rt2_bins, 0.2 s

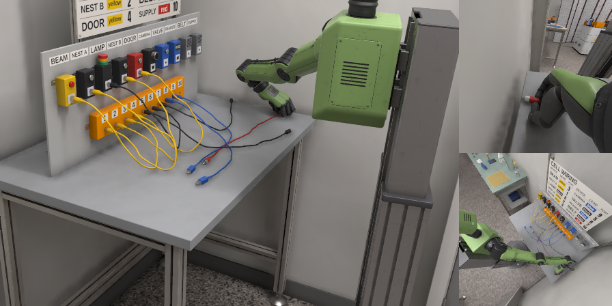R 281 -664 -4, -22 -41 -89, -91 42 3, 2, tips 18 34 106, 18 60 108, 6 43 74, -10 40 66. Base. Camera 42 1294 676, 20 -89 -40, -97 -24 6

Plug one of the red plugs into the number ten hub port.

0 128 128 128 128 128 128 255 129 136 123 129 120 123 128 128 125 128 128 126 128 128 128
